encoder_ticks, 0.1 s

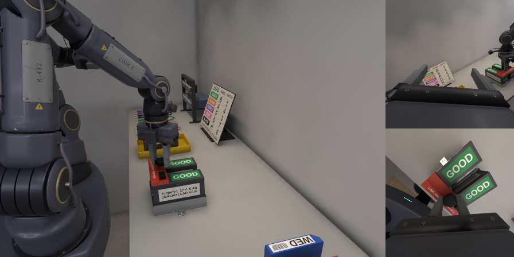R joints -73 35 -48 114 11 51 153, 344 -32 134, -1 0 -100, 74 -67 -1, 31. L joints 56 -16 -25 111 68 103 39, 263 409 412, 88 -48 -7, -46 -80 -39, 110. Torso joints 561. Camera 209 -689 484, 32 88 -35, 93 -36 -4
1220,2451,1500,3350,2170,2628,3790,31,2684,1864,1766,3311,2824,3220,2494,110,561

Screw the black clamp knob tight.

1186,2473,1455,3352,2206,2630,3878,45,2684,1864,1766,3310,2824,3220,2494,110,561
